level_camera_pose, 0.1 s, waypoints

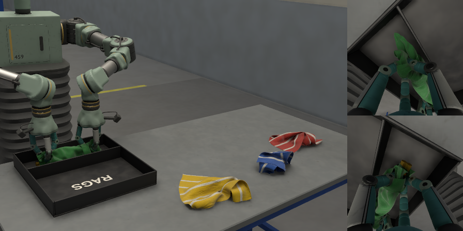R -406 611 1234, 0 100 0, -52 0 86, 10, tips 0 -22 145, -1 2 144, -15 4 144. L -264 611 1317, 0 100 0, 52 0 -85, 3, tips 0 10 147, 1 -4 147, -12 -7 142. Base. Camera 655, 1 34 94, 100 -4 0
R399653559500600500448500586010t500500500i500500500m500500500 L434653579500600500552500415003t500500500i500500500m500500500 B500500500

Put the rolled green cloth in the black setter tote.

R398653559500600501449499586013t500520490i476484477m527489481 L434652579500600501552501415022t500474482i471520472m520512487
